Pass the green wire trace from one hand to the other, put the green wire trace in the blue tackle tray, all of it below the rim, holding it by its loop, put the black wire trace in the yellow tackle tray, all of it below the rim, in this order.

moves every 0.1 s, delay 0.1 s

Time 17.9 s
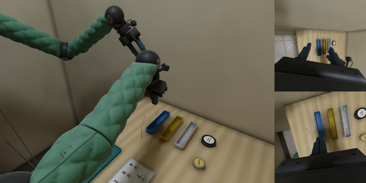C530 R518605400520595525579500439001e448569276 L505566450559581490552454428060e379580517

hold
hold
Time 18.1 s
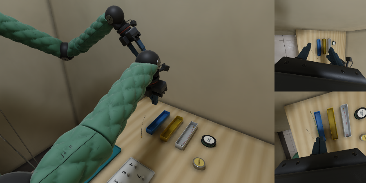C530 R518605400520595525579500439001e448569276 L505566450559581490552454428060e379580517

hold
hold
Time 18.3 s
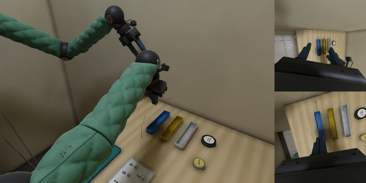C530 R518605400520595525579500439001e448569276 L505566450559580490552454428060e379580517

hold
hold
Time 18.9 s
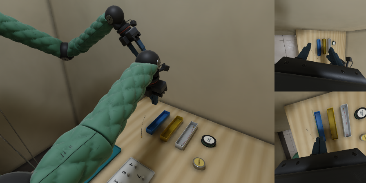C530 R518605400520595525579500439001e448569276 L505566450559581490552454428060e379580517

hold
hold
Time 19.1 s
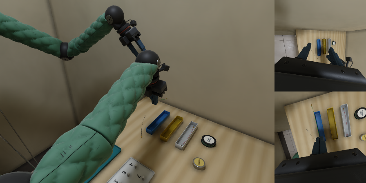C530 R518605400520595525579500439001e448569276 L505566450559581490552454428060e379580517

hold
hold
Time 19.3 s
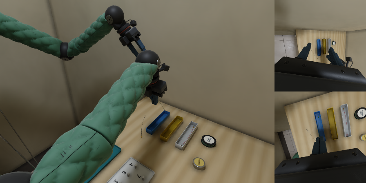C530 R518605400520595525579500439001e448569276 L505566450559581490552454428060e379580517

hold
hold
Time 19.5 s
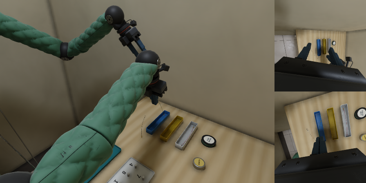C530 R518605400520595525579500439001e448569276 L505566450559581490552454428060e379580517

hold
hold
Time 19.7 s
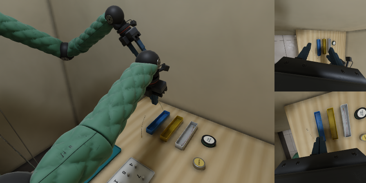C530 R518605400520595525579500439001e448569276 L505566450559581490552454428060e379580517

hold
hold
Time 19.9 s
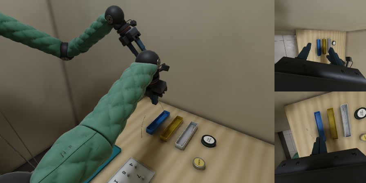C530 R518605400520595525579500439001e448569276 L505566450559581490552454428060e379580517

hold
hold
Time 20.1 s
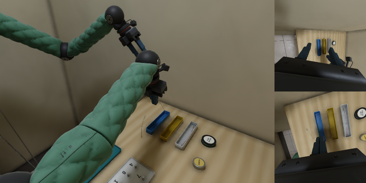C530 R518605400520595525579500439001e448569276 L505566450559581490552454428060e379580517

hold
hold
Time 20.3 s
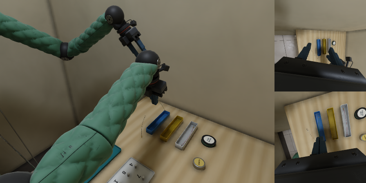C530 R518605400520595525579500439001e448569276 L505566450559581490552454428060e379580517

hold
hold
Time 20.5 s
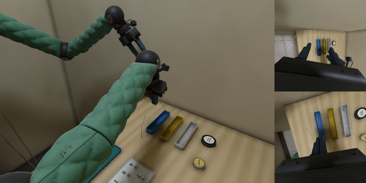C530 R518605400520595525579500439001e448569276 L505566450559581490552454428060e379580517

hold
hold
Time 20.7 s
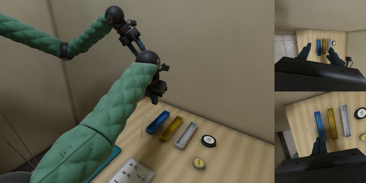C530 R518605400520595525579500439001e448569276 L505566450559581490552454428060e379580517

hold
hold
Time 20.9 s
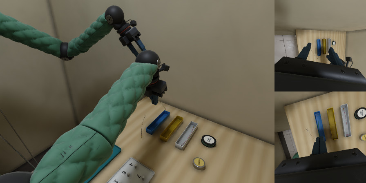C530 R518605400520595525579500439001e448569276 L505566450559581490552454428060e379580517

hold
hold
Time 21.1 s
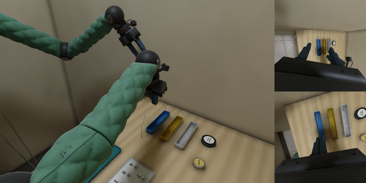C530 R518605400520595525579500439001e448569276 L505566450559581490552454428060e379580517

hold
hold
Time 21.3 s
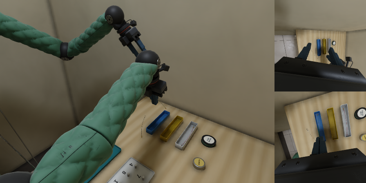C530 R518605400520595525579500439001e448569276 L505566450559581490552454428060e379580517

hold
hold
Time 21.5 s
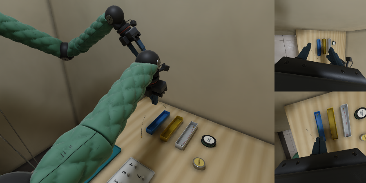C530 R518605400520595525579500439001e448569276 L505566450559581490552454428060e379580517

hold
hold
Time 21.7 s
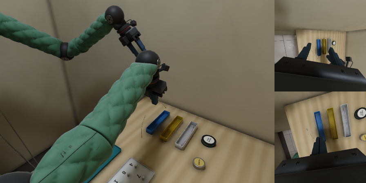C530 R518605400520595525579500439001e448569276 L505566450559581490552454428060e379580517

hold
hold
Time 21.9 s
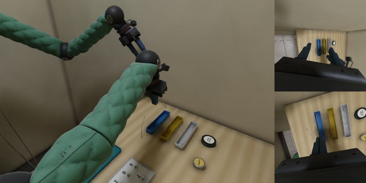C530 R518605400520595525579500439001e448569276 L505566450559581490552454428060e379580517

hold
hold
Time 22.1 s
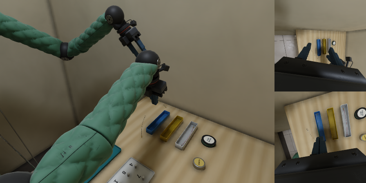C530 R518605400520595525579500439001e448569276 L505566450559581490552454428060e379580517

hold
hold
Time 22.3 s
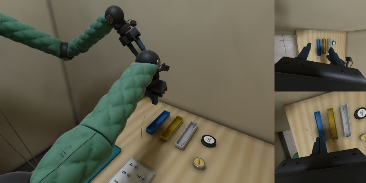C530 R518605400520595525579500439001e448569276 L505566450559581490552454428060e379580517

hold
hold
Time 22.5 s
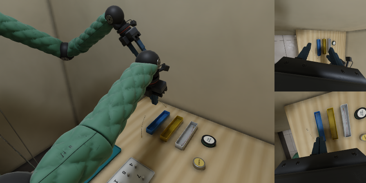C530 R518605400520595525579500439001e448569276 L505566450559581490552454428060e379580517

hold
R498506501
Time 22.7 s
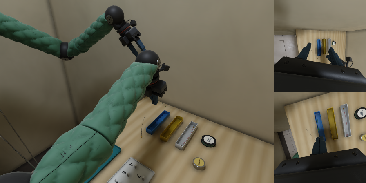C530 R518605400520595525579500439001e448569276 L505566450559581490552454428060e379580517

R498514500
R497523499
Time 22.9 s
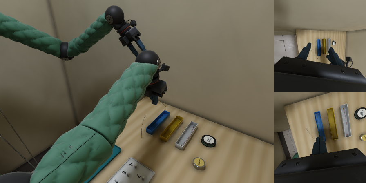C530 R518606400520595525579500439001e448570276 L505566450559580490552454428060e379580517

R498527499
R496531497498500502500
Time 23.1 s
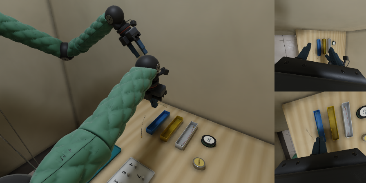C530 R518610400520595525579500439001e447571275 L505566450559581490552454428060e379580517

R495530495495500504500
R494526494491500507500
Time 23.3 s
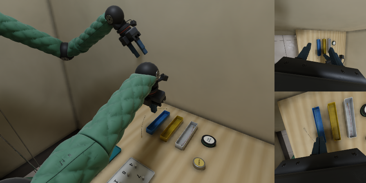C530 R518617400519595524579500439001e446573276 L505566450559581490552454428060e379580517

R494525493488500509500
R493523493486500510500
